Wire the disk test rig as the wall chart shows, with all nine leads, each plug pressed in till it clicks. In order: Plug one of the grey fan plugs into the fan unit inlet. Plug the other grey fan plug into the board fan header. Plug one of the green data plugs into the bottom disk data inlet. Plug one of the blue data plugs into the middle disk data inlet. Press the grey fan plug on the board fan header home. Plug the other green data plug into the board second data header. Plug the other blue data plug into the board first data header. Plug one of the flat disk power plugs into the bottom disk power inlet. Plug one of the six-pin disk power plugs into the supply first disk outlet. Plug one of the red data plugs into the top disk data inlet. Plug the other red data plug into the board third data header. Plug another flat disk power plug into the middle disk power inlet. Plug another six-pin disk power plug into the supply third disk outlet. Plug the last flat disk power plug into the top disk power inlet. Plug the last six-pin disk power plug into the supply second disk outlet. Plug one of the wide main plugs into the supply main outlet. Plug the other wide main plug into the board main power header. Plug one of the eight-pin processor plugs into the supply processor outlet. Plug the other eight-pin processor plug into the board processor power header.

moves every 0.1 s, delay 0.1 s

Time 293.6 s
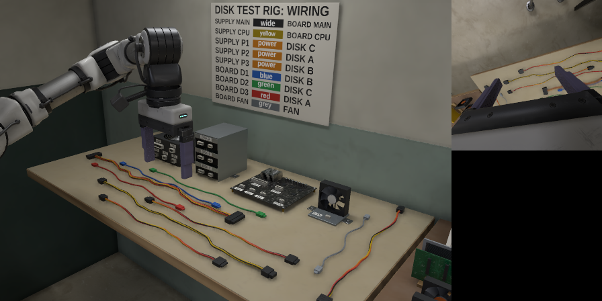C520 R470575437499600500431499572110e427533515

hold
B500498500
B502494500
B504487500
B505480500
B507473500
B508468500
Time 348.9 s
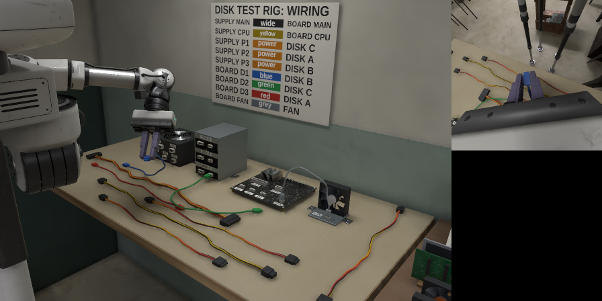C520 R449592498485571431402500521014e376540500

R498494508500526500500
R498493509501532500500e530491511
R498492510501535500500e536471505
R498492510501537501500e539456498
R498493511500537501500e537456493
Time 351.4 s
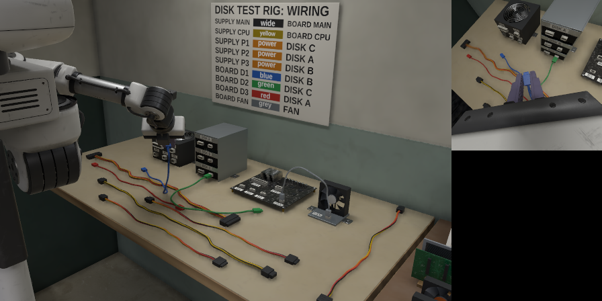C520 R462599536510570571599500486014e367539494

R532536525500534500500
R535540525500532500500
R534536524500529500500
R529528522500524499500
R521519519500516499500
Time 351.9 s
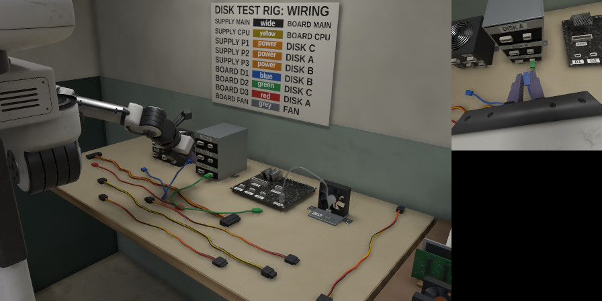C520 R478615547544570557579501439014e366550496

R515512515500509500500
R509506509499504500500
hold
hold
hold
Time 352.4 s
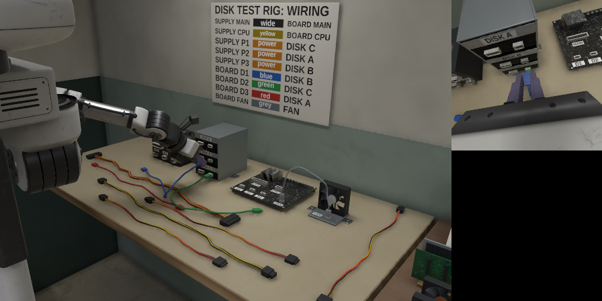C520 R482618551549570553574500432014e369551499

hold
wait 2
R505500505499500501500
R510500509497500502500
R511500510
R508500507
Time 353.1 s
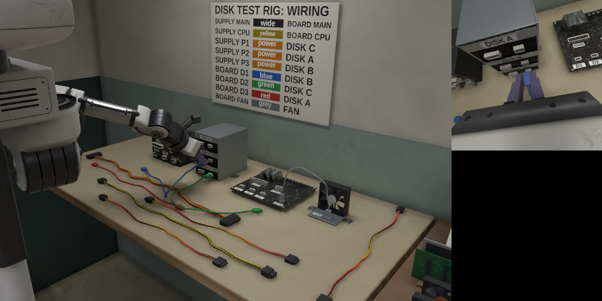C520 R485618554547572551574499432014e374549501

R505500506
R505500506
R505500506
R505500506
R506501507
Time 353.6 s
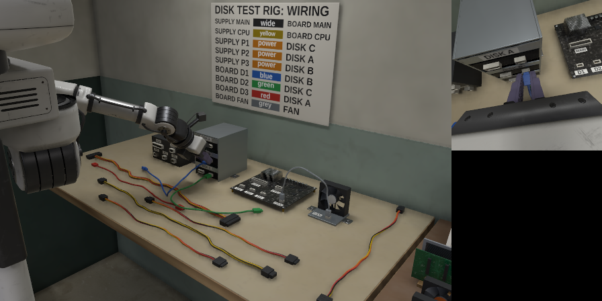C520 R487618556547573550574499433014e376548502

R506501508
hold
hold
R502501503
R500500501
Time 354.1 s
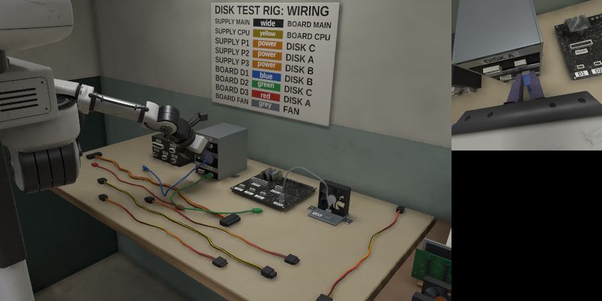C520 R487618557547573550574499432014e377548503

R500500500
hold
hold
R500500500500500500510
R500500500500500500509
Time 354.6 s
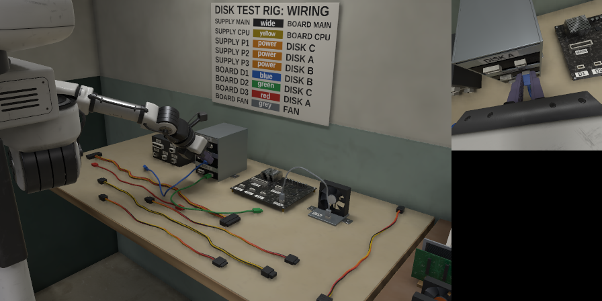C520 R487618557547572551574499432014e376549502

hold
hold
hold
hold
hold
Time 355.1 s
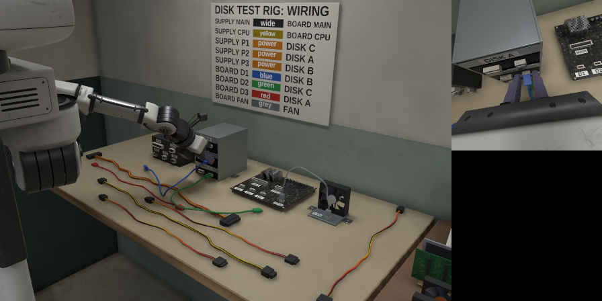C520 R487618557547572551574499432023e376549502

hold
hold
hold
hold
hold
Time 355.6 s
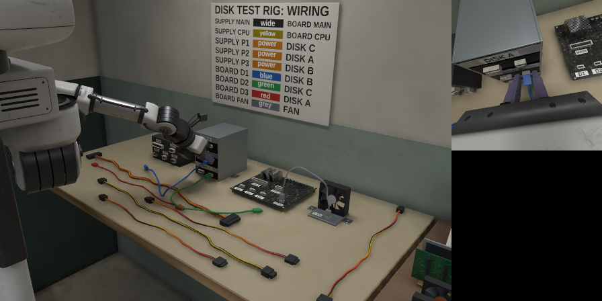C520 R487618557547572551574499432023e376549502

hold
hold
hold
hold
hold
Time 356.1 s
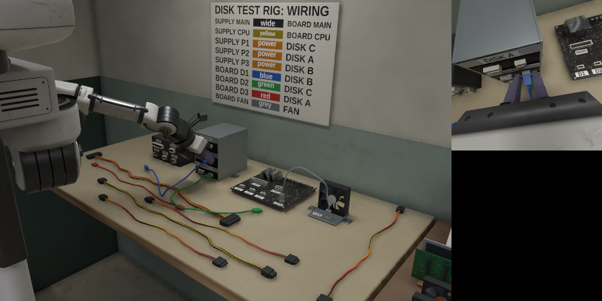C520 R487618557547572551574499432023e376549502

hold
hold
R496491495499497501500
R492483489497492502500
R493477485494485504500
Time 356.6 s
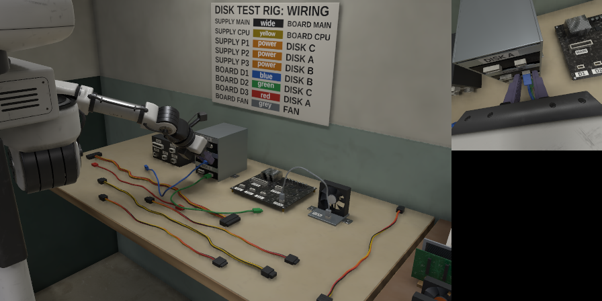C520 R486616556545573551575499434023e376546502

R497480484491478506500
R504482483489473506500
R508486481487469506500e541486513
R512489479485467505500e544499516
R514491477484467503500
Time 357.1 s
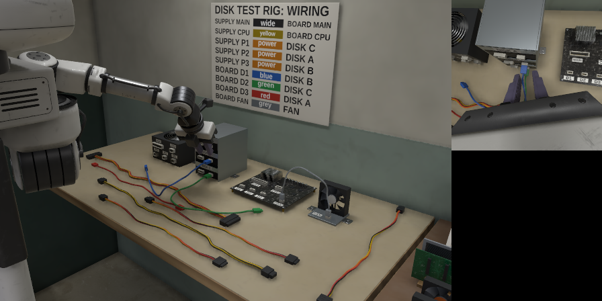C520 R486607547516585551596499471023e391538506

R516493477484467501500
R517494477485468500500
R518496476485468498500
R518496476485468497500e530504505
R519497475485468495500e524505504
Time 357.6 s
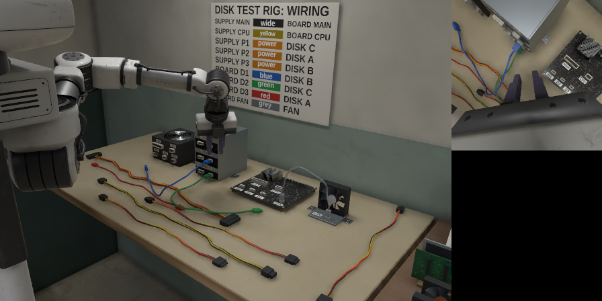C520 R494604535493596528596499527023e410540510

R519496475486468493500e518506503
R519497476487467491500e510508503
R519497477488467490500e504508502
R519497476489468489500e498508502
R519497476491468487500e492507501
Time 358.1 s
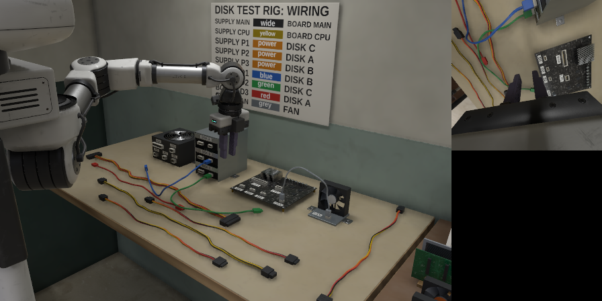C520 R504602523498600502567500575023e415544511

R518496477493468486500
R518497476494468486500
R519496477495468485500
R519497477496468485500e486501499
R518497478498468484500e487494497
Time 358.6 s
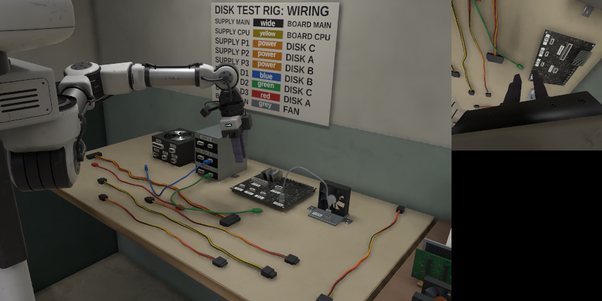C520 R513601511523597497517499599023e408546512

R518497478500468484500
R518498479502468484500
R518499480503468485500
R518501481505467486500
R518504484506468486500
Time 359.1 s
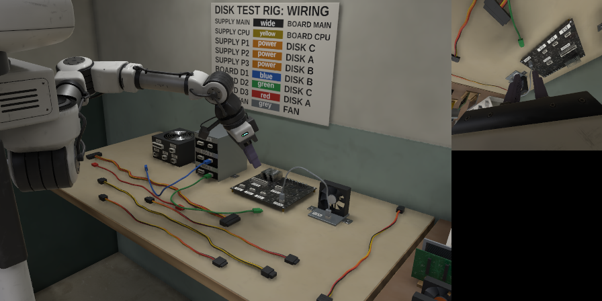C520 R522600501544588518462499593023e409540510

R521515495507470488500e540497501
R522528506507474490500e545510503
R523537516505482493500e539520504
R520539519503491496500e527526504
R515532518e515521503
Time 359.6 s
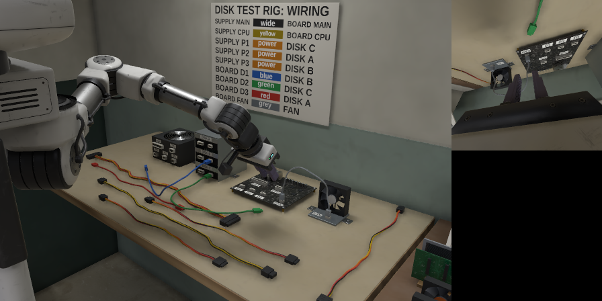C520 R532611502544577546427500569023e427545511

R510522513500499500500
R505511507
hold
hold
hold
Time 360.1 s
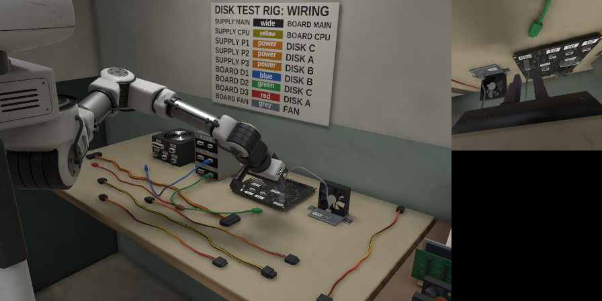C520 R536619506543577547426500568023e430549512

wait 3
R502505503
R504510505501500499500
R505516507
R506517508501500499500
R505516508501500499500e503510501
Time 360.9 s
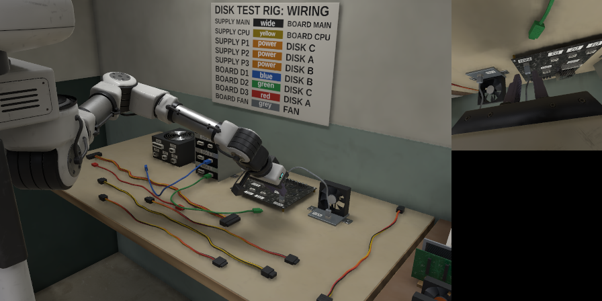C520 R538624508544576548426500568023e431554512

R504513506e504505500
R503508504e503505500
R502505502e502504500
hold
hold
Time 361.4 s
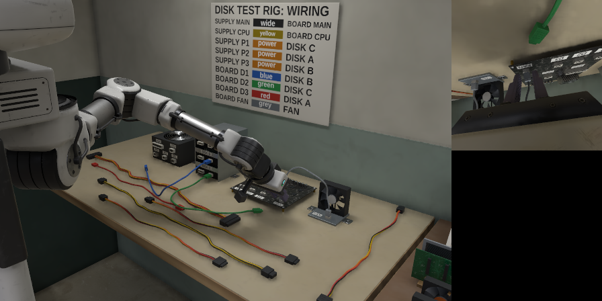C520 R539629510545575549426500568023e432556512

hold
R500500500500500500476
hold
hold
hold
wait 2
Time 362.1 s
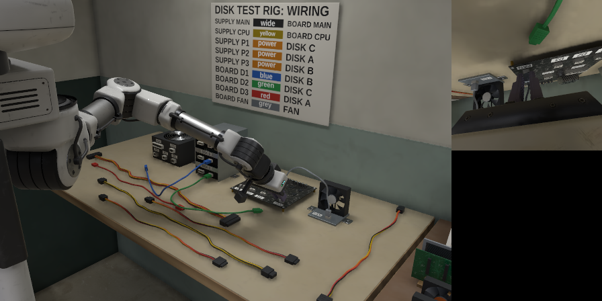C520 R539628510545575549426500568011e432556512

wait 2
R500500500499500501500
R500501500
R500502500499500501500
R500504500
R500505500
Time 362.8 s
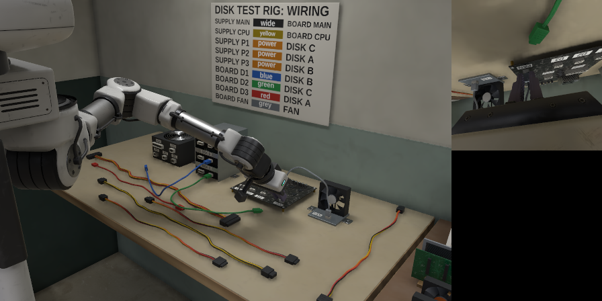C520 R539628510544576548426500568011e433556512

R500506501
R500505501499500501500
hold
R500503500
R500501500
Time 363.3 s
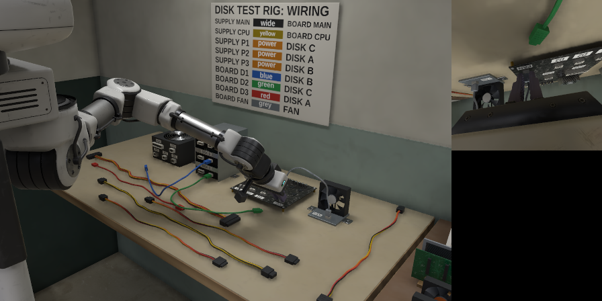C520 R539629510544576548426500568011e433556512

R500500500
hold
hold
R500500500500500500510
R500500500500500500509
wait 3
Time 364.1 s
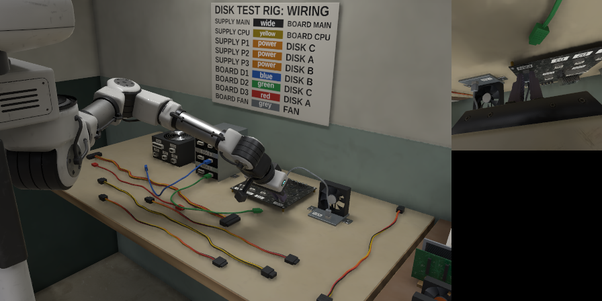C520 R539629510544576547426500568015e433556512

hold
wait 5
R493494493500500500503
R485486484e491488500
R478474475e487480499
R474465471499499501500e484472498
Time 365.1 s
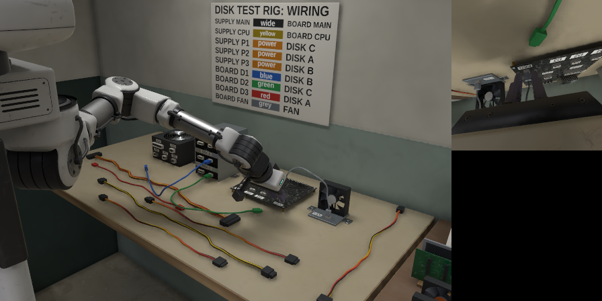C520 R536625506544576547426500568020e429552512

R472456468497495502500e487469496
R471451470494491504500e492467493
R475459478489484508500e501474493
R480473488484477510500e510484494
R485487497480472511500e512496498
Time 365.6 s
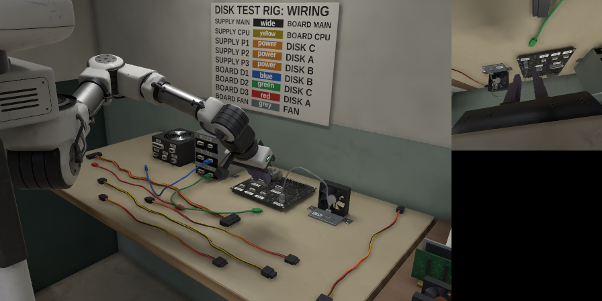C520 R522605493531584545417501555023e427539510

R487494504479471509500e509503500
R487499508478471507500e502511503
R488502509478472505500e497514504
R488504510477472502500e490518505
R489504511477472500500e484521506
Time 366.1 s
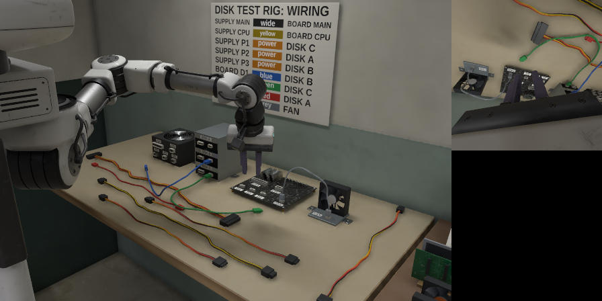C520 R516603496502598519400500509023e427544511

R488503511478472498500e479523506
R489503511478472496500e474523505
R489504511479472493500e468526504
R489505511479472491500e464529502
R488505511480472490500e458530499
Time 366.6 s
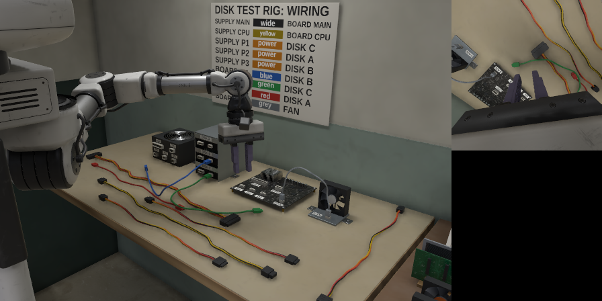C520 R510604501508598482408501461023e413556514

R488505511481472488500e455532496
R489504510483472486500e450535491
R490506510485472484500e450537487
R490508509486472483500
R490511509488472482500
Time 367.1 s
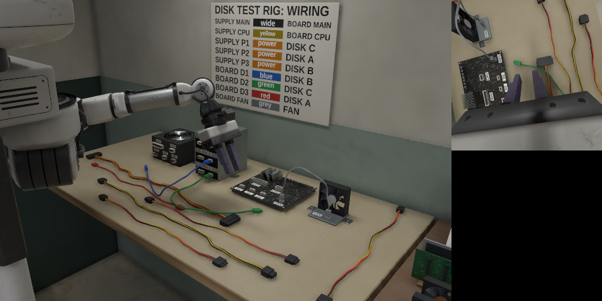C520 R505607506543584466438501422023e389574509

R492513507490475483500
R494516505493479485500
R497518503496486489500
R499517502498492493500e486519485
R500511500e493508493
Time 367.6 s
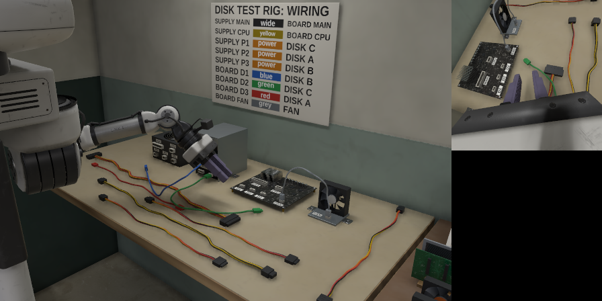C520 R502614509572565477469500405023e373591497

hold
R500501500500500500500
hold
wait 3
R507504497500499502514
R514509494500498504500
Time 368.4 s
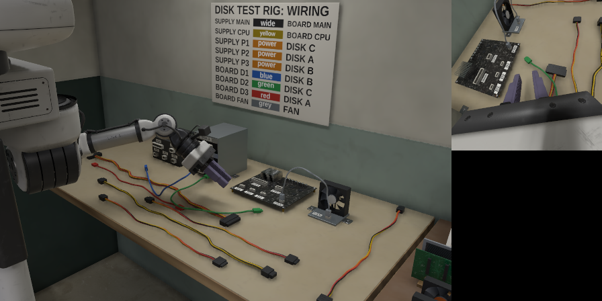C520 R502616509574564478471500404023e373592497

R523515491500497505500
R527518491500497505500
R529520490500498504500
R528521491500498503500
R525521492501498502500e523502509
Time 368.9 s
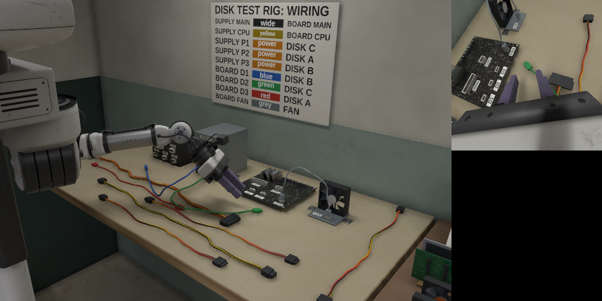C520 R514625504569570480475498403037e385591504

R521519494501499502500e519502507
R515517495e514504504
R511514497e511505502
R507510498
R504506499
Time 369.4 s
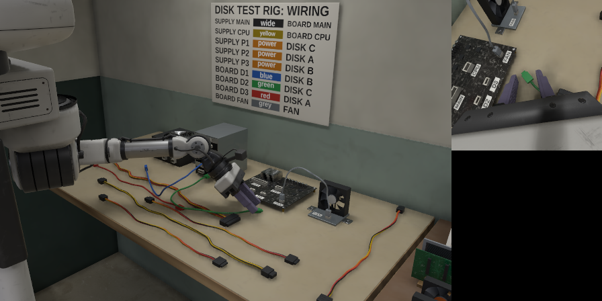C520 R523633502568571482476498403037e393592506

R502503500
hold
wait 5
R501502500499500500463
hold
hold
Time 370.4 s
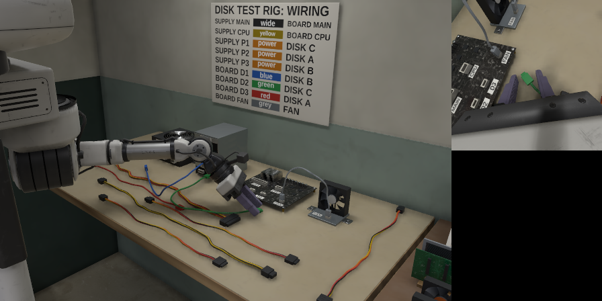C520 R523634502568571482476498403037e393593506

hold
hold
hold
hold
hold
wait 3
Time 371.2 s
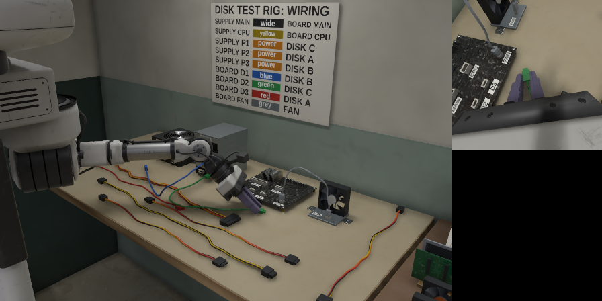C520 R523634502568571482476498403014e393593506

R492492502500500500500
R483481505
R472467508
R467461508501502502500e474476497
R463455509502507505500e479466500
R464454509503513509500
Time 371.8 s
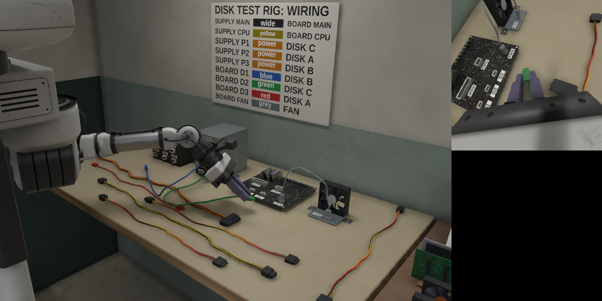C520 R512621505567572482475499403014e382584504

R474463509505520514500
R486476507507525517500
R497487506509528519500
R501492506512529518500
R504494506514529517500e546464512
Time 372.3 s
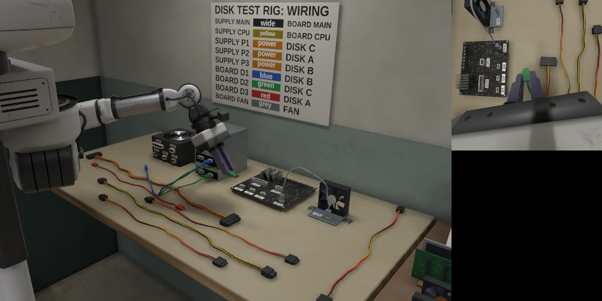C520 R503607509537588471441498419014e395566511

R505496507516529515500e543466508
R506497507517528513500
R506497507518528512500
R505499506519528510500
R506498506520528508500
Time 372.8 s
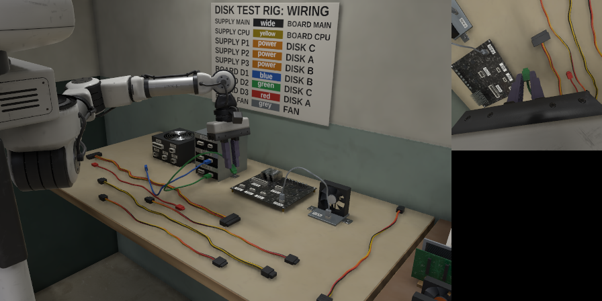C520 R505606512504599488410499457014e414552513

R506498506520528506500e516479497
R506498506521528504500e511478496
R506498507521528502500
R505498507521528500500
R505499507521528497500
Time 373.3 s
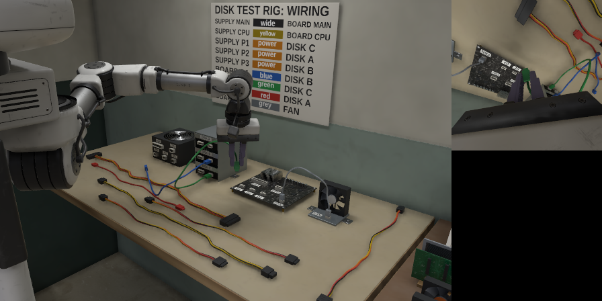C520 R509605516500597524400499504014e418544512

R506499507521528495500e482493498
R506500507520528494500e477496498
R507502508519528492500e472501498
R510511512518528490500e469513499
R513519515516525490500e472522501
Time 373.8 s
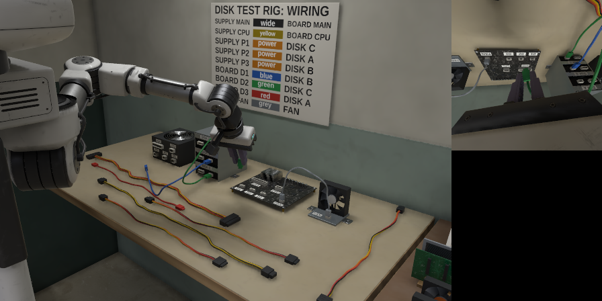C520 R512605520528582549414500551014e406544511

R516529518510517493500e488527503
R517534519505508496500e503528505
R515531517501503498500
R510522512
R505511507
